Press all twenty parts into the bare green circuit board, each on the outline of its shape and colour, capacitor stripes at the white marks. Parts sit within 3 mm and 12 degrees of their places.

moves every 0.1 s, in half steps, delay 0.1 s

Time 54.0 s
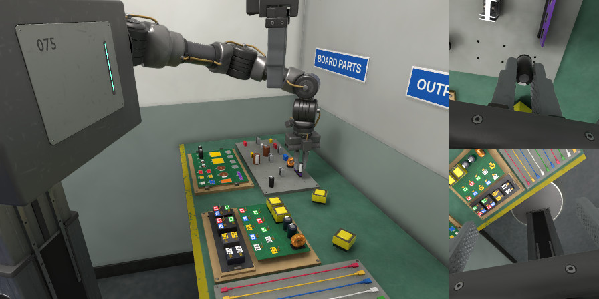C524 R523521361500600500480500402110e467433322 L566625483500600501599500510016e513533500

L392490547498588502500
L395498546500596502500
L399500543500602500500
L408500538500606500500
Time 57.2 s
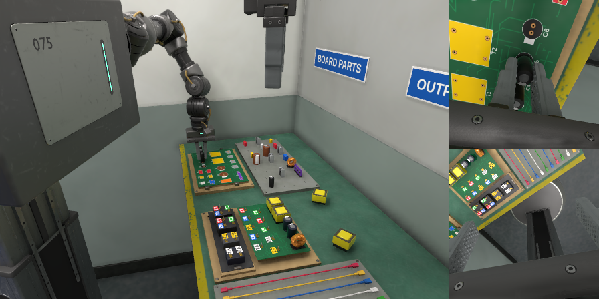C524 R523521360500600500480500402110e467433322 L477633520501600501402502480016e451509537

L503506505500500500500
R503500507 L503506505500500500500
hold
hold
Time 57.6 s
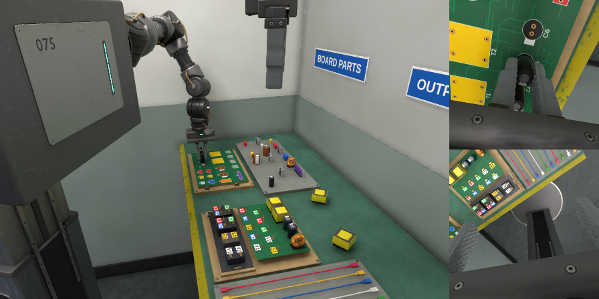C524 R523521361500600500480500402110e467433322 L477633520500600500402500480016e451509537

hold
L503504505
L501502504
L501500504
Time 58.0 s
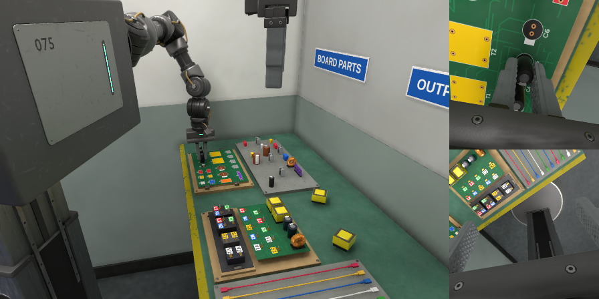C524 R523521361500600500480500402110e467433322 L477633520501600500402501480016e451509537

hold
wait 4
L502500502502500498510
hold
hold
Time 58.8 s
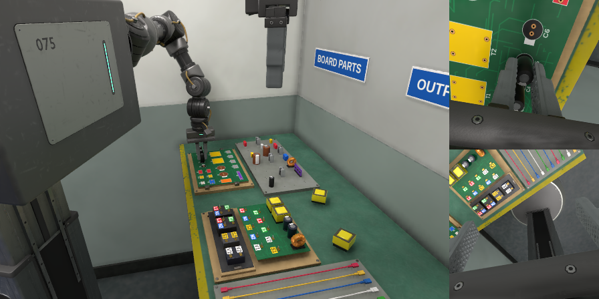C524 R523521361500600500480500402110e467433322 L477633520501600500402501480016e451509537

hold
hold
L500492500
L500482500
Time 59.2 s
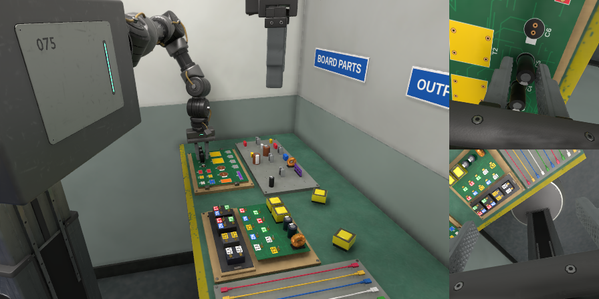C524 R523521361500600500480500402110e467433322 L477633520501600501402501480026e451509537

L502462498
L506444493500500500505
L527438477
L554444458
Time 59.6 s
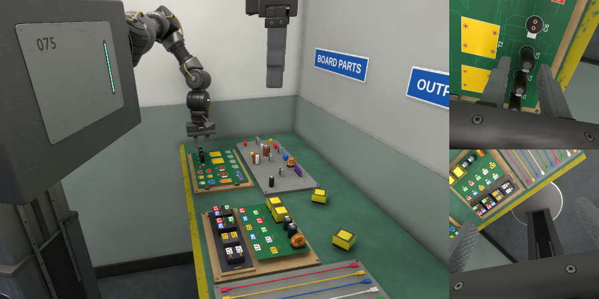C524 R523521361500600500480500402110e467433322 L479623519502600501402502480031e446504537

L577460444
L589478436
L591492435500500502500
L589498434
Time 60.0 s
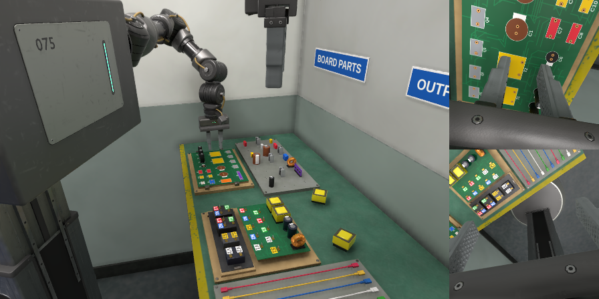C524 R523521361500600500480500402110e467433322 L494617508501600501402502480031e453507536

L587498434
L589498432
L589500434
L589502434e590534459
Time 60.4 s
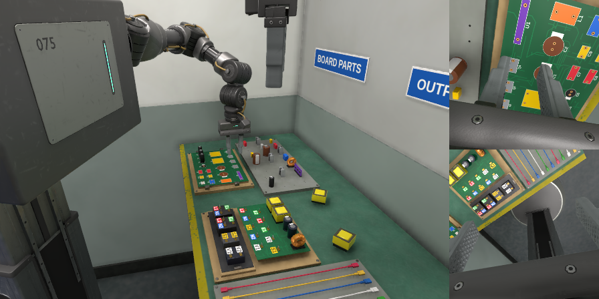C524 R523521361500600500480500402110e467433322 L513617495501600501402501480031e471518532

L587504434
L589506434
L582518439
L572526445
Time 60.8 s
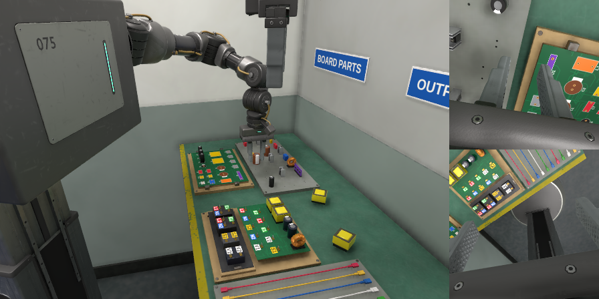C524 R523521361500600500480500402110e467433322 L533619480500600501402501480031e494527520

L555536458
L536542473
L519538488
L507526497
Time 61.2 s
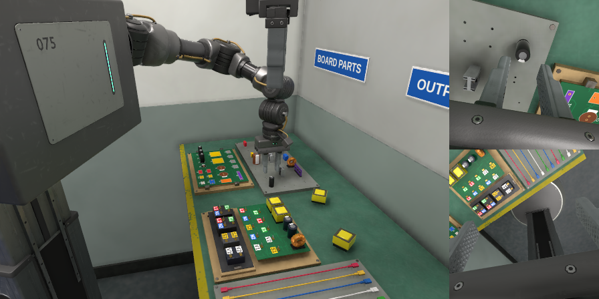C524 R523522361500600500480500402110e467433322 L542626474500600501402500480031e502531513

L500514500
hold
hold
L500510500500498500500
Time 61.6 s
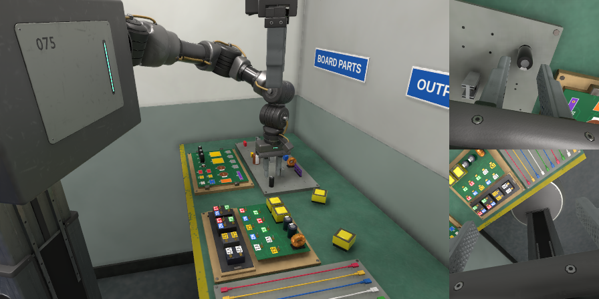C524 R523521361500600500480500402110e467433322 L542628474501600501402501480031e503533511

L500522498500494502500
L498530498
L498530500
L500524502
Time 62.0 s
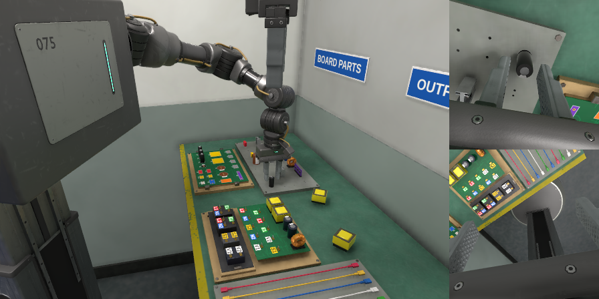C524 R523521361500600500480500402110e467433322 L542633474500600501403500478031e503535510

L500514500
hold
hold
L500500500500500498468
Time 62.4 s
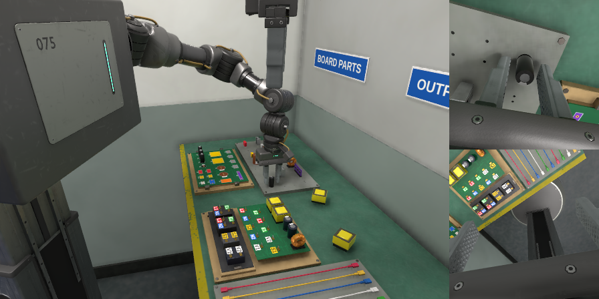C524 R523521361500600500480500402110e467433322 L542636474500600501403500478031e503537509

hold
hold
hold
L500498500
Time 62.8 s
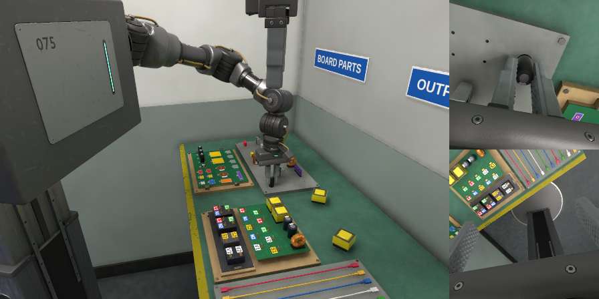C524 R523521361500600500480500402110e467433322 L542636474501600501403501478017e503537509

L500490500
L498480502
L482470509
L461466521
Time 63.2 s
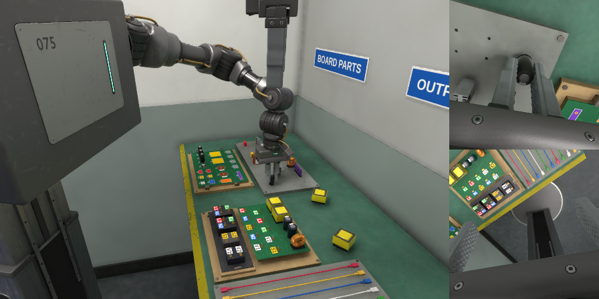C524 R523521361500600500480500402110e467433322 L542633474501600501403501478016e503536510

L437474538
L419484549498500502500
L410494553
L407496555500502502500
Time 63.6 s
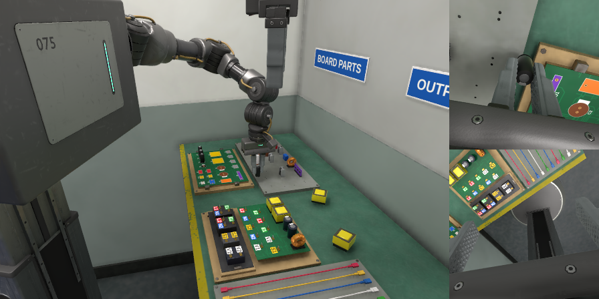C524 R523521361500600500480500402110e467433322 L528628482501600501403501478016e493531519

L407500555
L409500555500502500500
L407500557
L407498557500502500500
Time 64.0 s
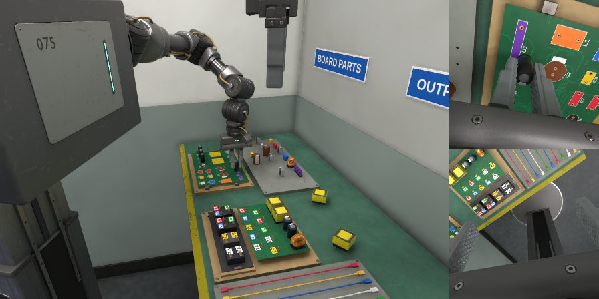C524 R523521361500600500480500402110e467433322 L509628493500600501402500479016e477525529

L409498555
L412500553500502500500
L419500547
L428500541e449460512
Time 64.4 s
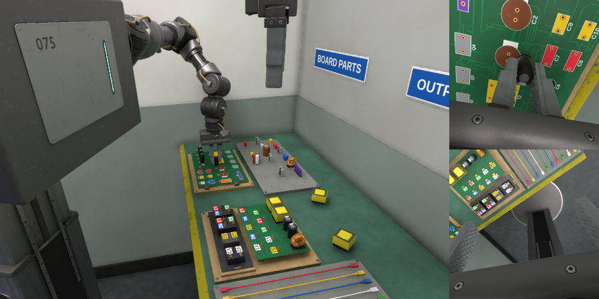C524 R523521361500600500480500402110e467433322 L490628504500600501402501480016e463514535

L446500534e460472508
L460502525
L479508512
L493514505
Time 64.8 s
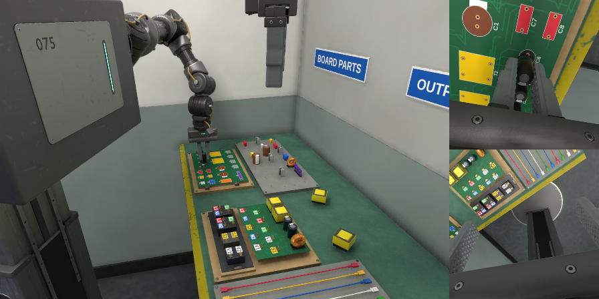C524 R523521361500600500480500402110e467433322 L479629511501600501402501480016e454508536

L500512500
hold
L500500500500502500500
hold
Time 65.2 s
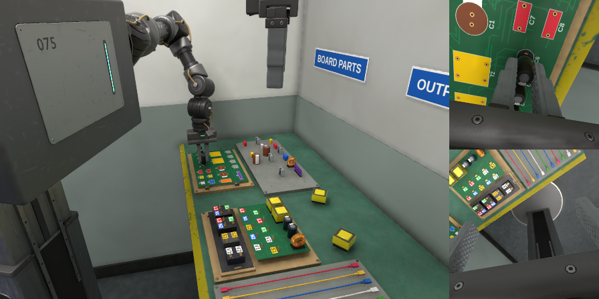C524 R523522361500600500480500402110e467433322 L479631511500600501402500480016e455509536

hold
L498500498500498500500
L498504498500496500500
L498508498500496500500
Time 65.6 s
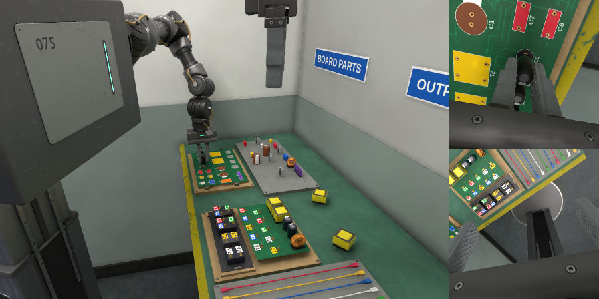C524 R523521361500600500480500402110e467433322 L479631511500600501402501480016e455509536

L498512498
L498518498
L498526500
L498530500
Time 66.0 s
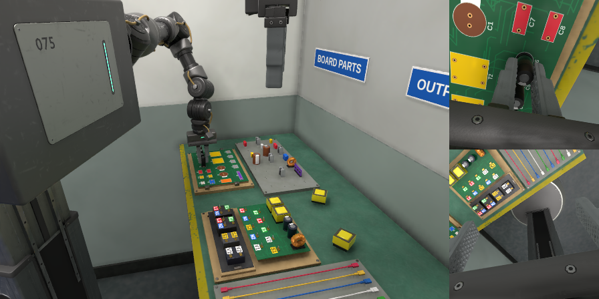C524 R523521361500600500480500402110e467433322 L479633511501600501402501479016e456510536

L500534500
L500532500
L500530500
L500518500
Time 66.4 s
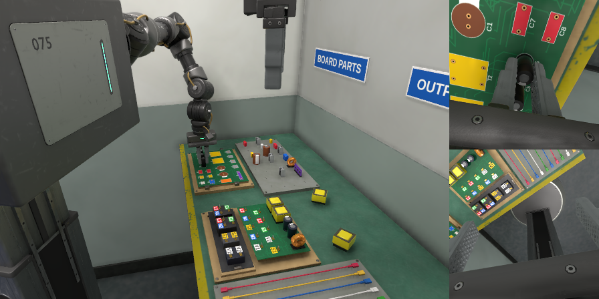C524 R522522360500600500480500402110e467433322 L479633511501600502402501478016e457511536

L500504500
L498502500
hold
hold
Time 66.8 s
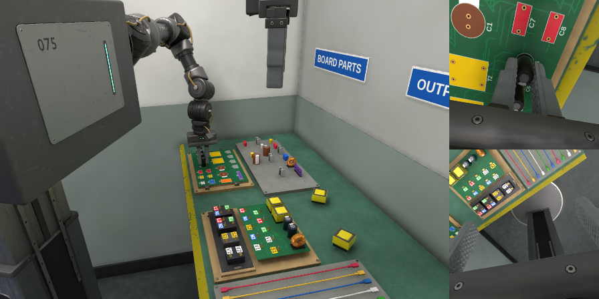C524 R523522361500600500480500402110e467433322 L479633511500600501402501479016e456511536

hold
L498502500500500502510
hold
hold
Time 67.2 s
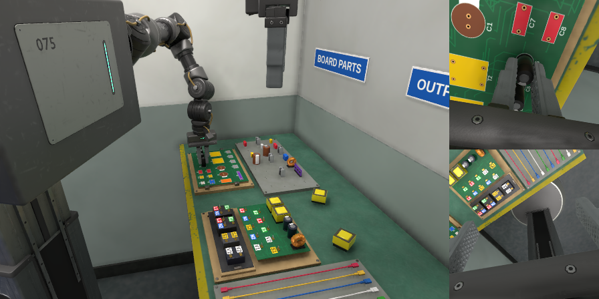C524 R523521361500600500480500402110e467433322 L479633511500600501402500479018e457511536

L500500500
L500496500
L500488500
L500476500
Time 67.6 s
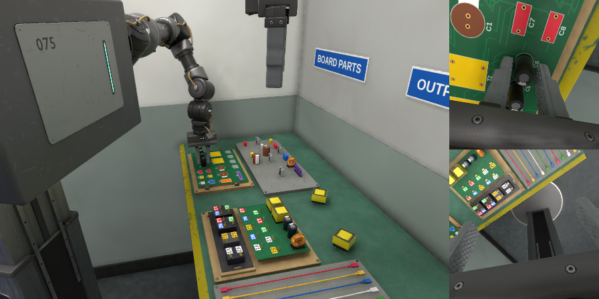C524 R523521361500600500480500402110e467433322 L479633511500600501402500479026e456510536

L504454501
L515438505500500500497
L543436519
L571448531
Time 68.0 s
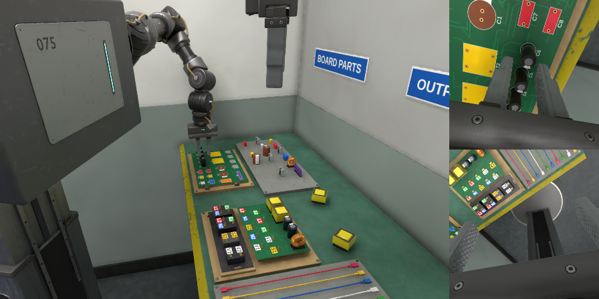C524 R523521361500600500480500402110e467433322 L482621512500600501402500479026e451504536

L594466542500502500500
L603484546
L603498546
L601504545
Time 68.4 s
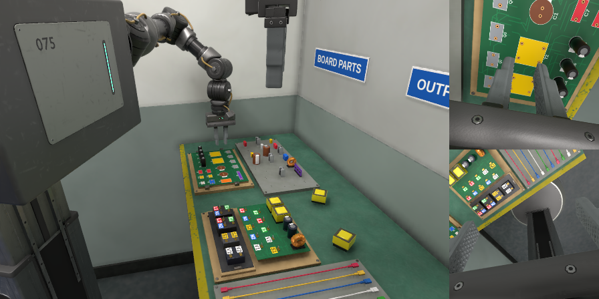C524 R523521361500600500480500402110e467433322 L500617520500600500402500480023e455506536

L601512545
R498500498 L598520542500502500500
L590534539
L577546534
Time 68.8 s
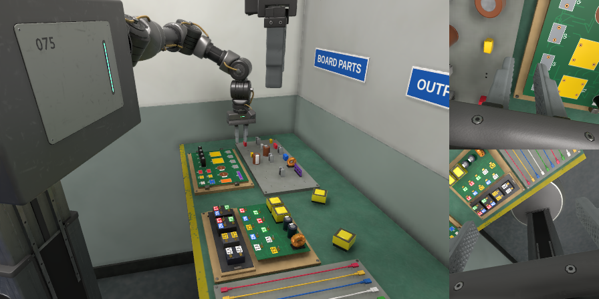C524 R523521361500600500480500402110e467433322 L520620530500600499402500480023e467516533

L554552525
L529552516e541532478
L511540508
L504524503
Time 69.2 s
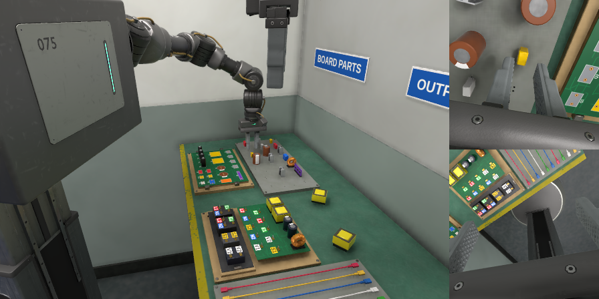C524 R523522361500600500480500402110e467433322 L530630535499600500402499480023e479526528

L498512500
hold
L500500500
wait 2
L498508500
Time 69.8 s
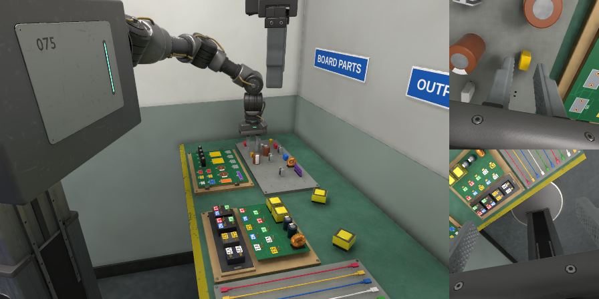C524 R523521361500600500480500402110e467433322 L530633535500600500402500480023e481527527

L498516500
L500524500
L500524500
L500518498
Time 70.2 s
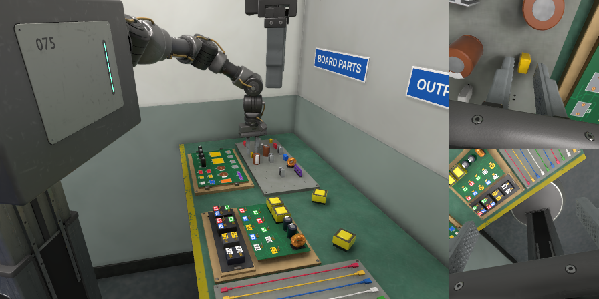C524 R523521361500600500480500402110e467433322 L530635535500600500402500480023e482529526

L500510500
hold
hold
hold
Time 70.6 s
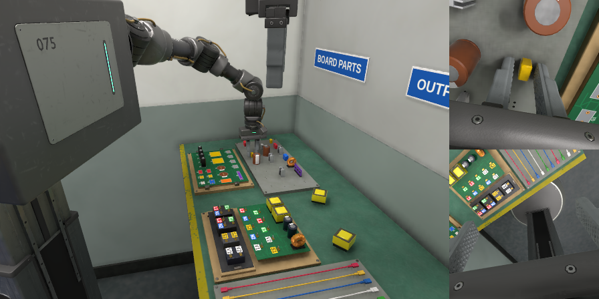C524 R523521361500600500480500402110e467433322 L530638535500600500402500480023e483530526

L500500500500500500476
hold
hold
hold
hold
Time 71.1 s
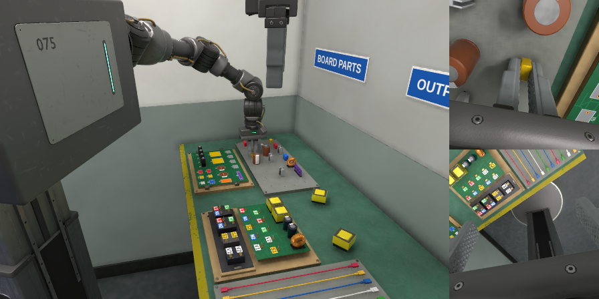C524 R523521361500600500480500402110e467433322 L530638535500600500402500480010e483531526

hold
L500494498
L500482498
L490468490
L471452474500500498500
